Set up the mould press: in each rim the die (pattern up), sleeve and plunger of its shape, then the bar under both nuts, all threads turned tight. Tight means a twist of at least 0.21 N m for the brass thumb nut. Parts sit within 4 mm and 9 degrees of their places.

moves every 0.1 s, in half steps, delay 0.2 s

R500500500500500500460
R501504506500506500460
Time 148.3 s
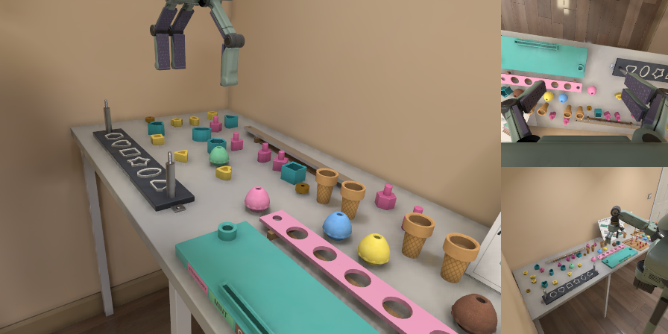C524 R481520370500600500433500574120e444496296

R500508515500514500460
R502516532500528500460
R504524547500542500460
R507532563500556500460
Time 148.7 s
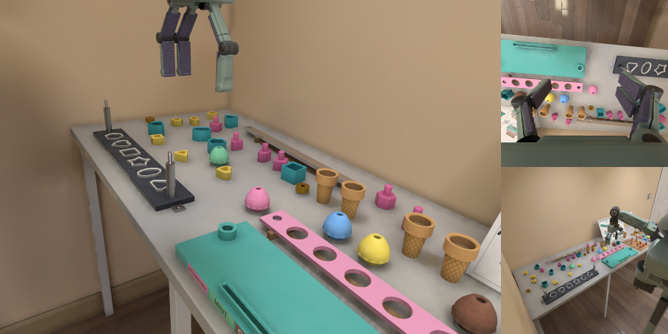C524 R481521372500600500438500579102e444495297

R507538576500568500464
R507542583502574499500
R507544587502578499500e530500559
R507544587502580499500e532508565
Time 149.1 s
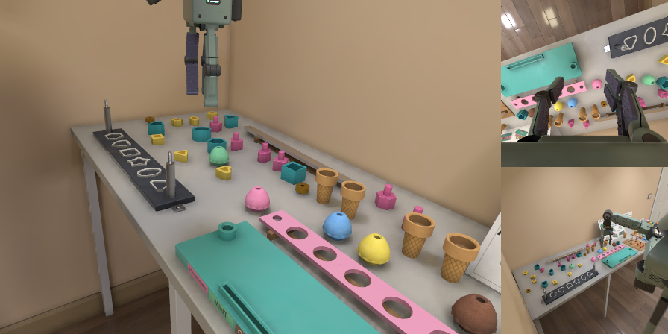C524 R482528386499600500476500597065e447492305

R507544587502580499500e536518567
R506542585499578498500e534526568
R507544587502578499500e527516573
R509544586502578499500
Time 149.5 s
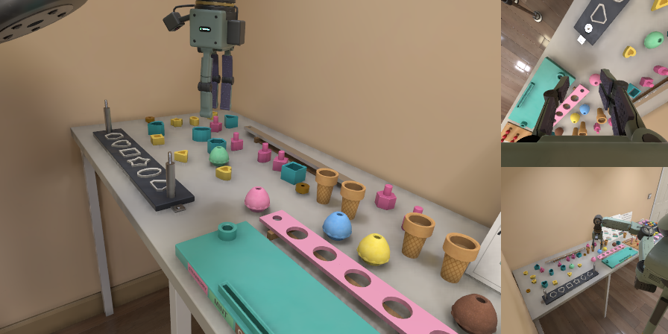C524 R484537404500600500533500594052e454493318

R508542584501578497500e518514573
R507544587501580497500e521528578
R506548585502578499500e516528577
R507550581502574499500
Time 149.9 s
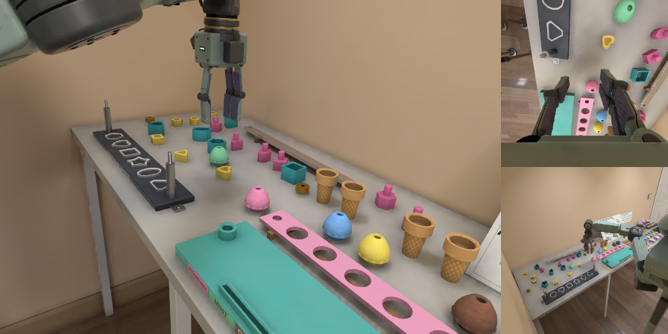C524 R485546422500600499579500561052e459496335

R506554574502568499500
R505556559502554499500
R504556538502536499500
R502548519502520499500
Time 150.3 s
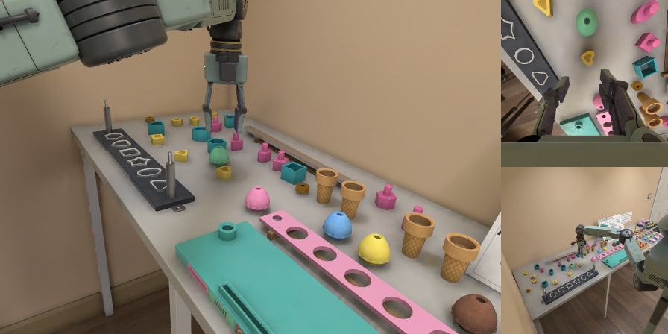C524 R487557439500600499599500515052e461501351

R501532506
R500520500
hold
hold
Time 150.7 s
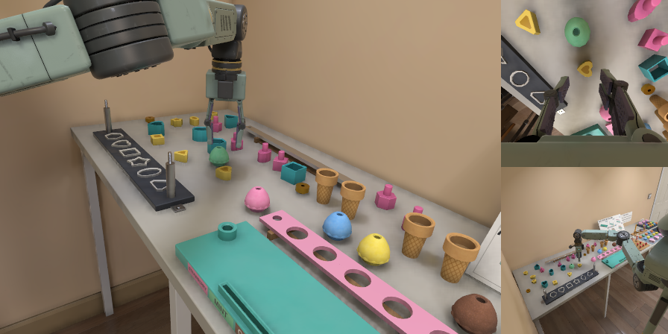C524 R487566442500600500600500502052e462506356

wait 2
R500502500
R500514500
R502528499
R502544499
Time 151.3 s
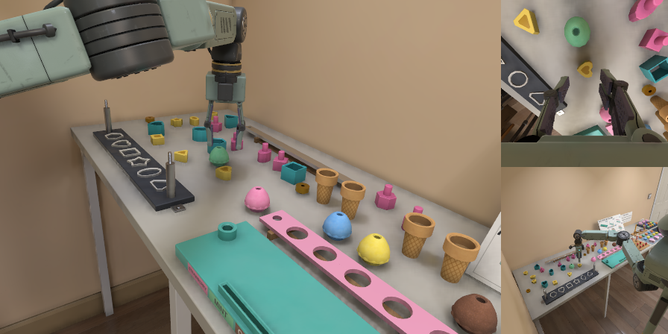C524 R487567442500600500600500502052e462506355

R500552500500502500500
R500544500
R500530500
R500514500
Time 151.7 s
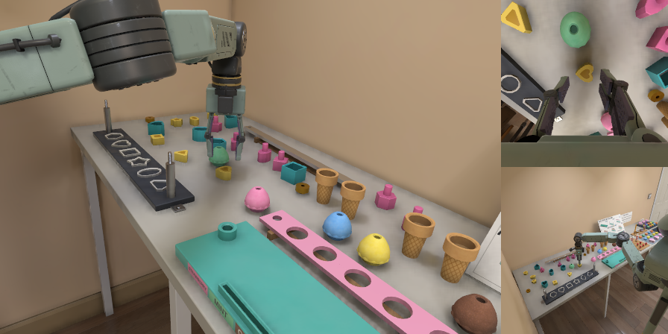C524 R487575442500600500600500502052e463510355

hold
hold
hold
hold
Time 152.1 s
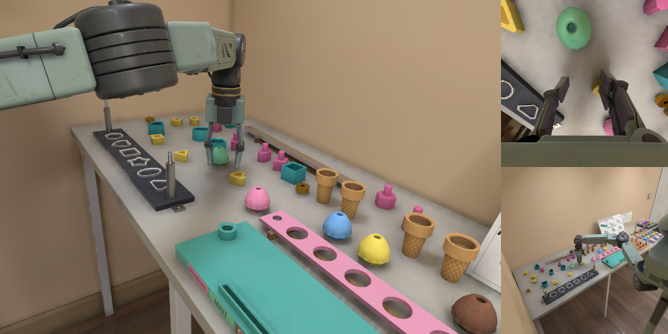C524 R487579442500600500600500501052e464512355

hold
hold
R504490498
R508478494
